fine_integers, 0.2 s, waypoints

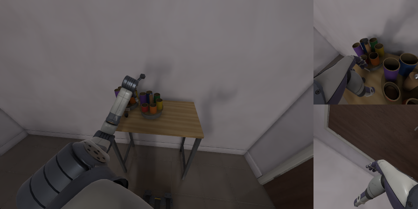R 536 -244 412, 88 47 11, 46 -88 5, 96, tips 15 -12 123, 21 106 124, 4 106 125, -13 107 122, -28 104 102. L 480 590 168, 31 1 -95, -1 -100 -1, 68, tips 15 -5 124, 24 -88 125, 7 -88 125, -10 -40 66, -21 -39 60. Head 41 37. Camera 116 56 588, 61 52 -60, 65 -76 0
53620,-24433,41193,-18408,-5056,-20704,9600,1493,-1201,12307,2112,10565,12424,394,10633,12532,-1256,10668,12163,-2815,10436,10223,48032,58968,16760,-30915,259,-4845,6753,1524,-536,12433,2375,-8777,12513,664,-8802,12521,-976,-3994,6578,-2132,-3871,5956,7084,6445

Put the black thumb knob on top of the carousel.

53607,-24396,41211,-18416,-5046,-20714,9600,1492,-1200,12307,2112,10562,12425,393,10631,12533,-1256,10666,12164,-2815,10434,10224,45480,61485,15340,-31219,806,-2521,6775,1529,-547,12435,2374,-8776,12514,661,-8821,12523,-977,-3997,6595,-2112,-3872,5959,7081,6446
